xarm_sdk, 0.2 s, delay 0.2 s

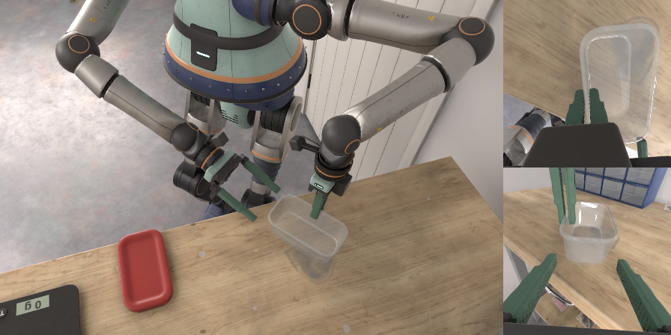R 353 273 40, 13 94 -31, 99 -14 0, 80. L 327 388 54, 9 -2 -100, 99 -13 9, 6. Camera 791 478 807, -53 -28 -80, -47 88 0
right.set_servo_cartesian([353.3, 272.9, 40.3, 179.4, -71.9, 82.7])
right.set_gripper_position(850)
left.set_servo_cartesian([327.2, 388.4, 54.1, 174.8, 0.8, 82.6])
left.set_gripper_position(68)

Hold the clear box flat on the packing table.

right.set_servo_cartesian([357.2, 307.3, 28.8, 179.4, -71.9, 82.6])
left.set_servo_cartesian([326.8, 388.3, 52.6, 174.9, 0.7, 82.6])
left.set_gripper_position(0)
